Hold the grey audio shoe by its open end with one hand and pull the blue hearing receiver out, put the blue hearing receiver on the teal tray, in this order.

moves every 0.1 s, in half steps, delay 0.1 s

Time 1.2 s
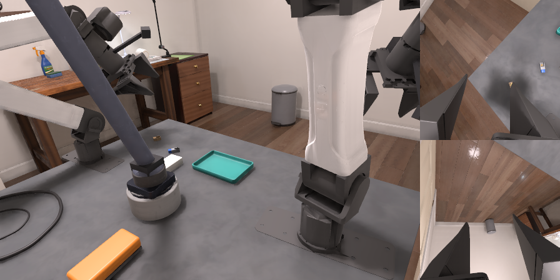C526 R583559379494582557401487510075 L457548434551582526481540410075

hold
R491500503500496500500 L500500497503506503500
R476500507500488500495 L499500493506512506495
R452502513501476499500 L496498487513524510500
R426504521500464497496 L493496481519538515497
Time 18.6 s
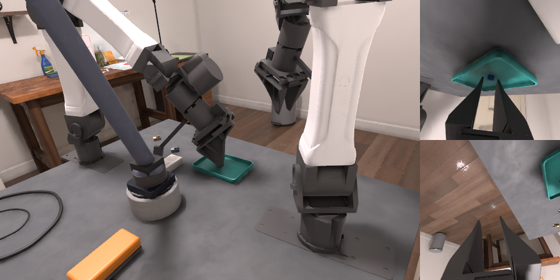C526 R539562401479593531410494456033 L499582384556582490517500598023

L472408502502500523500
L463416505504498527500
L462436503502500526503
L466454505502500520500
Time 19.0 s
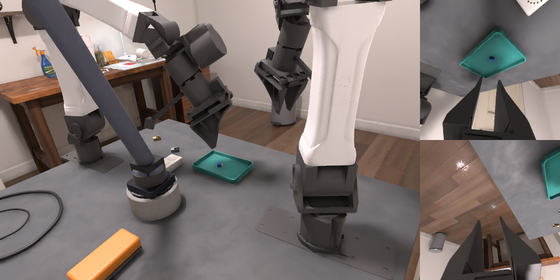C526 R539562401479593531410494456033 L495569384545589491518501598027

L477472500501500513500
L490486501
hold
hold
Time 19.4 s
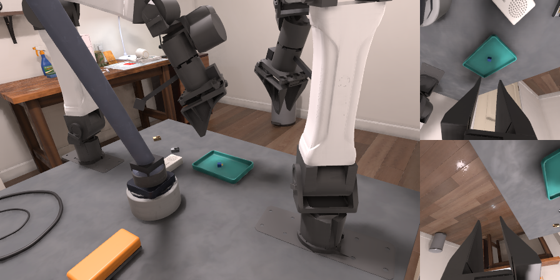C526 R539562401479593531410494456033 L490562386537593493517501598030

hold
hold
hold
hold
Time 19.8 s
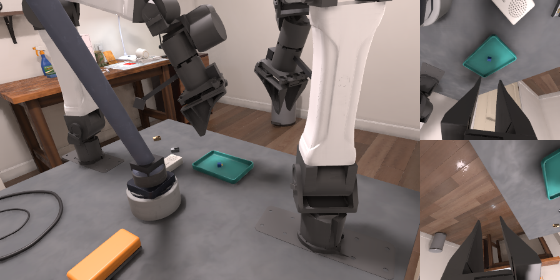C526 R539562401479593531410494456033 L490562385537593493517501598030

hold
hold
hold
hold
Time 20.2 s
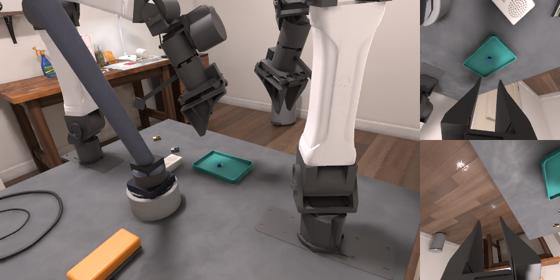C526 R539562401479593531410494456033 L490562385537593493517501598030

done
